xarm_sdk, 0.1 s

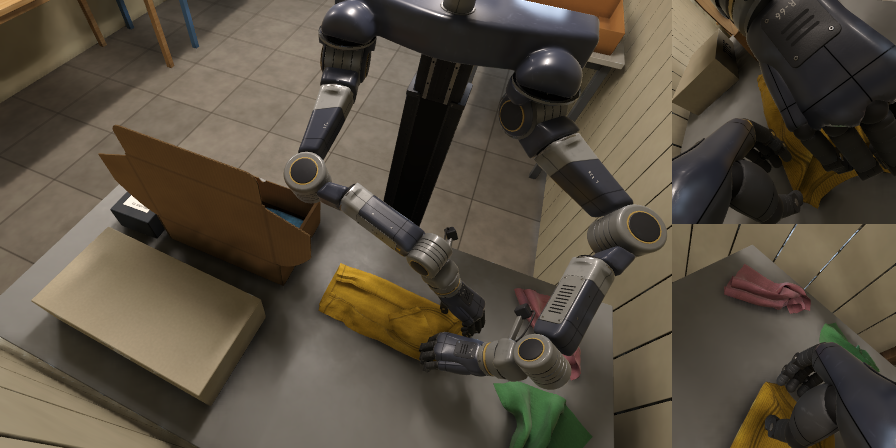R 411 231 821, 0 0 -100, 3 100 0, 36, tips 15 21 124, 21 72 125, 4 72 125, -13 73 122, -27 75 110. L 523 228 820, -1 0 -100, 3 100 0, 36, tips 15 -21 124, 21 -72 125, 4 -73 125, -12 -73 122, -27 -75 109. Base. Camera 848 81 1642, -55 -21 -81, -40 92 4
right.set_servo_cartesian([411.3, 231.4, 820.6, -180.0, -0.1, 178.1])
right.set_gripper_position(321)
right.move_thumb(14.9, 21.1, 124.3)
right.move_index(21.1, 72.3, 125.3)
right.move_middle(3.8, 72.4, 125.3)
right.move_ring(-12.8, 72.8, 121.9)
right.move_little(-27.3, 74.8, 109.6)
left.set_servo_cartesian([522.8, 228.1, 819.8, -179.9, -0.3, 178.1])
left.set_gripper_position(319)
left.move_thumb(15.1, -21.4, 124.3)
left.move_index(21.1, -72.2, 125.5)
left.move_middle(4.1, -72.6, 125.4)
left.move_ring(-12.1, -73.2, 121.9)
left.move_little(-27.3, -74.8, 108.9)
base.move(0.0, 0.0, 0.0)

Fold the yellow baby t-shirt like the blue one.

right.set_servo_cartesian([411.1, 232.1, 808.8, -180.4, 0.1, 177.9])
right.set_gripper_position(324)
right.move_thumb(15.0, 20.9, 124.3)
right.move_middle(3.8, 72.8, 125.3)
right.move_little(-27.3, 75.0, 109.6)
left.set_servo_cartesian([523.1, 227.3, 807.9, -180.0, -0.2, 178.0])
left.set_gripper_position(318)
left.move_thumb(15.3, -21.7, 124.3)
left.move_index(21.1, -72.3, 125.5)
left.move_middle(4.2, -72.8, 125.4)
left.move_ring(-12.0, -73.3, 121.9)
left.move_little(-27.3, -75.0, 108.9)
